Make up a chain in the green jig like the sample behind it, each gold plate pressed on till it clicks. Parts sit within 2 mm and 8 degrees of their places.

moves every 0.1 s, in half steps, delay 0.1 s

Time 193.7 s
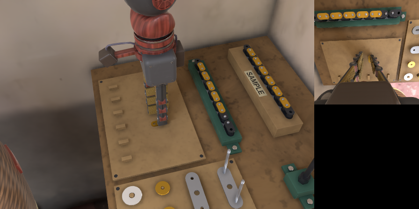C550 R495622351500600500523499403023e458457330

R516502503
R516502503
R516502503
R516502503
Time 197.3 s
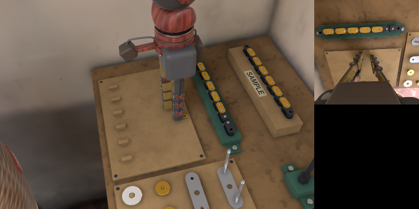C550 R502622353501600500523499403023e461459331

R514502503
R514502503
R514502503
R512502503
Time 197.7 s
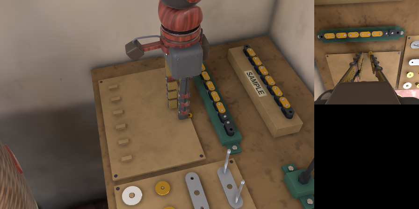C550 R505622354501600500523500403023e462460331

R512502503
R508494500
R505486497
R505478485
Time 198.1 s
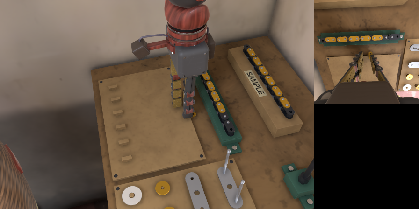C550 R507621355501600500524500403023e462460330

R509476475
R506484481
hold
hold
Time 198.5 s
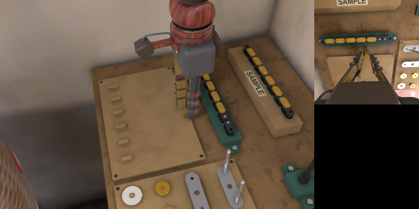C550 R509618351501600500524500403023e462458328

hold
R487500512
R477502522500498500500
R480508516500496500500
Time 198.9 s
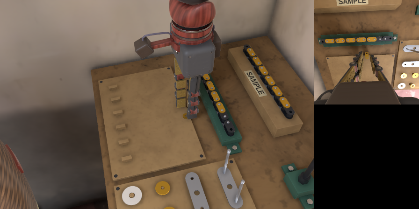C550 R507619353501600500524500403023e461458329

R492512507
R498514500
R500512498
R504506499
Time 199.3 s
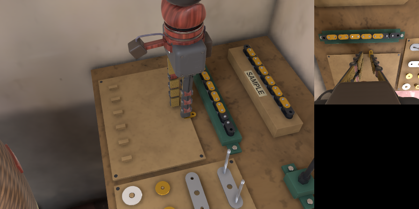C550 R506622354501600500525500403023e462460331

R506502501
R506494501
R505486497
R507480485502502500500
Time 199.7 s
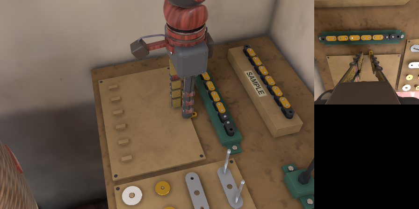C550 R507621355501600500525500403023e462460330

R512478474500504500500
R509484479
hold
hold
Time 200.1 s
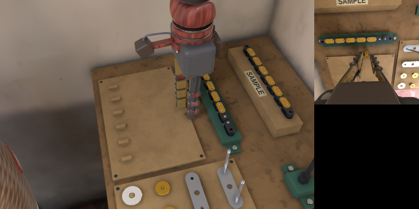C550 R509618351500600500524500403023e462458328

hold
R500508500
R498516498500498500500
R498518498
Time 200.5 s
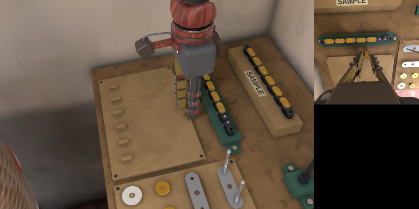C550 R509620351500600500524500403023e463460328

R498512500
R498506500502500498500
R498500500502500498486
hold
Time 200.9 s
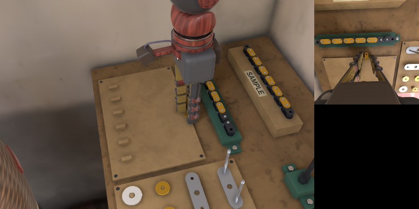C550 R509622351501600501524500403023e464461328

hold
hold
hold
hold
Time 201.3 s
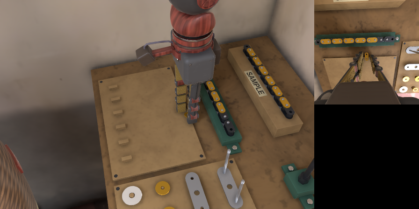C550 R509622351501600500524500403017e464461329

hold
R498498500500500500500
hold
R498498498500500500496
